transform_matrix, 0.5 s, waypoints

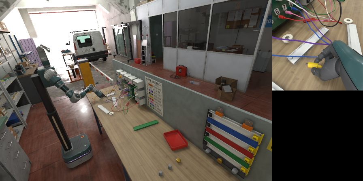R 579 -141 933, 59 10 -80, 10 -99 -6, 3, tips 15 34 124, 16 59 126, 7 45 63, -10 42 56, -22 42 51. Base. Camera 185 -1813 1763, 43 79 -44, 85 -52 -11
matrix: 0.800 0.096 0.593 0.579 0.043 -0.994 0.103 -0.141 0.599 -0.057 -0.799 0.933; gripper: 0.003; thumb: 0.015 0.034 0.124; index: 0.016 0.059 0.126; middle: 0.007 0.045 0.063; ring: -0.010 0.042 0.056; little: -0.022 0.042 0.051
base: 0.000 0.000 0.000

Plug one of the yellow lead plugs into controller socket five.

matrix: 0.766 0.067 0.640 0.537 -0.091 -0.973 0.211 -0.196 0.637 -0.220 -0.739 1.011; gripper: 0.000; thumb: 0.017 0.050 0.119; index: 0.018 0.043 0.120; ring: -0.011 0.043 0.057; little: -0.021 0.041 0.052
